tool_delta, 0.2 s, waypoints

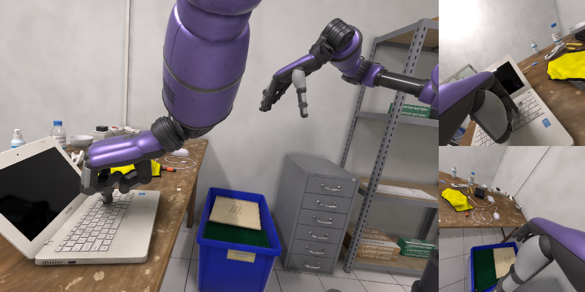R 284 17 952, 0 100 0, -70 0 72, 168, tips 26 -18 216, 37 182 218, 7 183 219, -22 184 213, -49 181 180. L -269 308 540, -23 97 6, 96 21 17, 0, tips 37 -77 140, 30 -84 218, 10 -77 130, -17 -70 116, -39 -68 104. Camera 350, 3 22 97, 99 -13 0

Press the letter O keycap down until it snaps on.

R500500500 L499503501500500500500t500500501i500501500m500500500r500500500l500500501
